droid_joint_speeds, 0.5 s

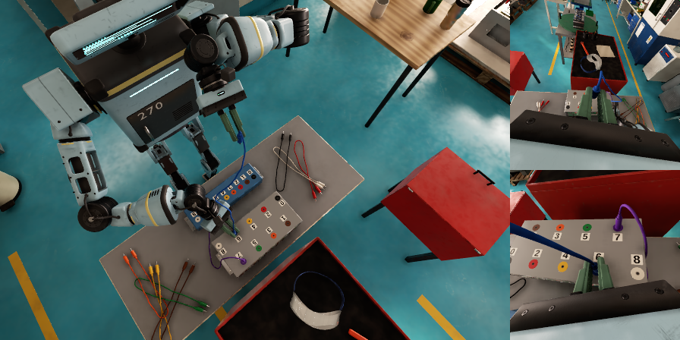R joints 62 27 -71 99 21 -66 55, 562 -69 148, 70 19 -68, 28 -96 2, 11. L joints 123 30 -75 120 -115 93 -101, 444 62 551, 83 -14 -54, -17 -99 0, 11. Torso joints 513. Base. Camera 734 -132 1149, -29 26 -92, 63 77 2

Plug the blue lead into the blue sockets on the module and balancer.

[0.01, 0.01, 0.01, 0.02, 0.01, -0.02, 0.00, 0.76, 0.00, -0.01, 0.00, 0.00, 0.00, 0.00, 0.01, 1.00, 0.001, 0.000, 0.000, 0.000]
